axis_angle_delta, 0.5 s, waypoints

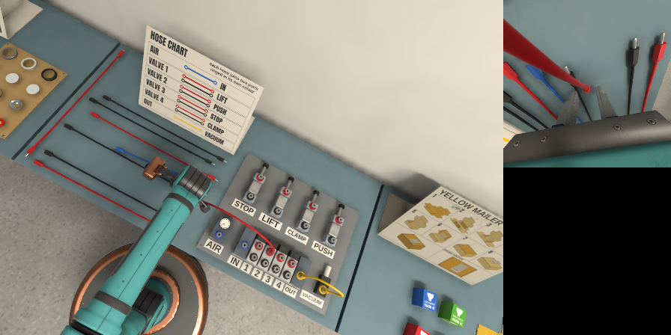R 445 182 36, -9 25 -96, -97 -25 3, 33. Base. Camera 369 -26 961, 33 9 -94, 68 -72 17

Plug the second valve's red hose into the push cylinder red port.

position: 0.0 -0.2 -0.7; rotation: -0.92 0.40 -0.04 0.2; gripper: 0.0
base: 0.0 0.0 0.0
